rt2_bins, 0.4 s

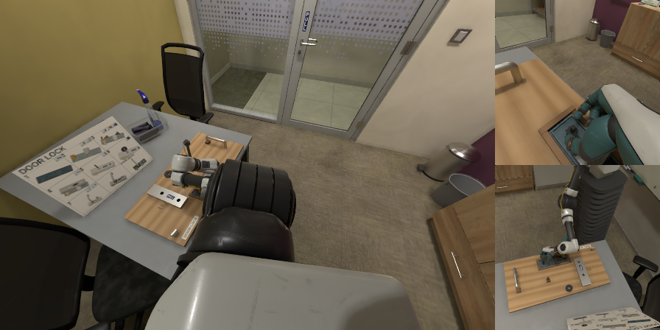R 262 -639 61, 10 -44 -89, -97 -23 0, 15, tips 15 26 124, 15 68 125, 6 44 72, -10 40 65, -21 39 59. Base. Head -83 51. Camera 0 -82 795, 7 -63 -78, -99 -12 0

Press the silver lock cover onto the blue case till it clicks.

0 151 151 155 143 133 162 118 128 110 129 128 146 128 128 128 128 128 128 128 128 128 128 128 128 128 128 128
